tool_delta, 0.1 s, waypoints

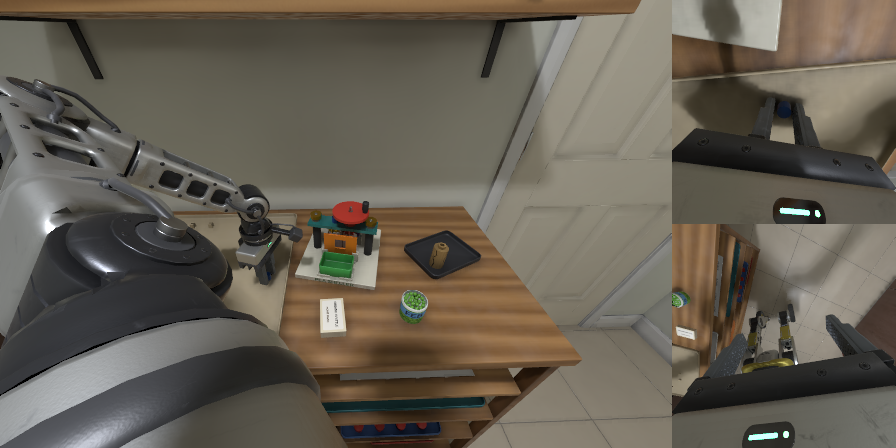R 365 133 -40, 0 100 0, 60 0 -80, 110. L -170 481 428, 0 100 0, -28 0 -96, 26. Base. Head 53 37. Camera 499, 0 60 80, 100 0 0

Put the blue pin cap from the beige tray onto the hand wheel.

R500500500 L500501499500500500474 B500500500 E495499
